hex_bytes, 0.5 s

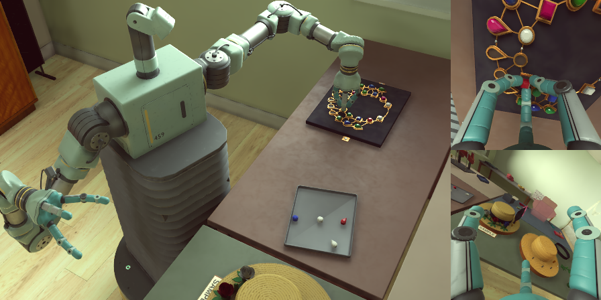R -387 928 765, 90 7 -44, -44 -5 -90, 142, tips 0 -82 147, 71 41 147, -71 41 147. L 367 1179 1483, 0 100 0, 97 0 24, 14, tips 0 15 147, 13 -7 146, -13 -7 146. Base. Camera 1222, -4 68 73, 100 6 0

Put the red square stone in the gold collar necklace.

8008008008008008000008008008008008008008008008007FE7F685A80F80687DFFB800800800800800800800800800800800800
